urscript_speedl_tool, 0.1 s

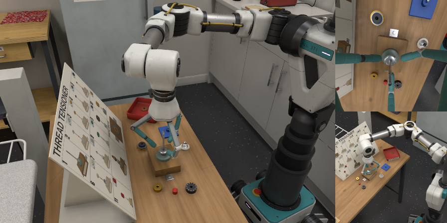R -5 592 611, 0 100 0, 100 0 -6, 46, tips 0 -29 167, 26 15 168, -25 15 168. Camera 640, 1 58 81, 100 -1 0

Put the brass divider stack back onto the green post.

speedl(in_tool([-0.003, -0.008, -0.174, 0.00, 0.00, 0.00]), a=5)
rq_move(188)
set_thumb([0.000, 0.000, 0.000])
set_index([0.000, 0.000, 0.000])
set_middle([0.000, 0.000, 0.000])
